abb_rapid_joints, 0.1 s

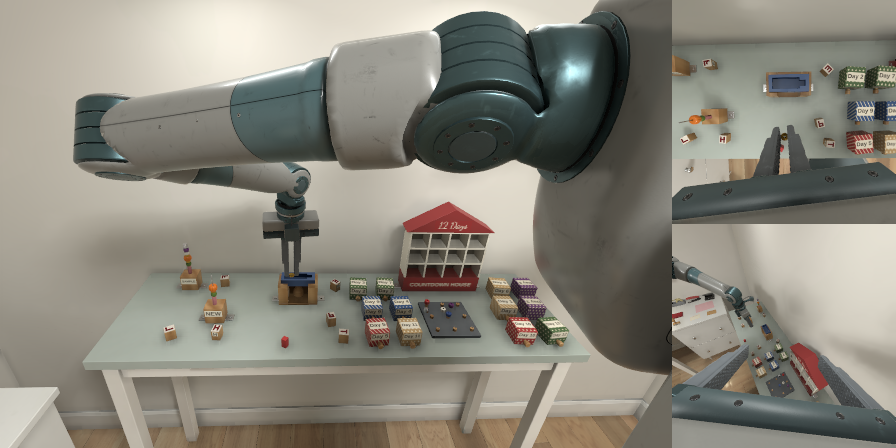R joints 68 32 -35 123 -92 87 18, 541 -32 598, 23 72 -65, 91 -40 -13, 128. L joints 36 80 -63 114 64 -65 -124, 452 513 174, 12 4 -99, 31 -95 0, 13. Torso joints 922. Base. Camera -265 318 662, 90 11 -43, 13 -99 4
T_ROB_R: MoveAbsJ [68.2,31.7,-34.8,123.2,-92.2,87.2,18.5], vmax, fine, tool0;
T_ROB_R: g_MoveTo 128.0;
T_ROB_L: MoveAbsJ [36.0,79.6,-63.2,113.6,63.8,-65.2,-123.9], vmax, fine, tool0;
T_ROB_L: g_MoveTo 13.2;
Set_torso [922.3];
Set_base [0.0,0.0,0.0];

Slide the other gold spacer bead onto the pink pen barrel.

T_ROB_L: MoveAbsJ [34.3,83.6,-62.6,106.4,68.9,-60.7,-122.1], vmax, fine, tool0;
T_ROB_L: g_MoveTo 11.1;
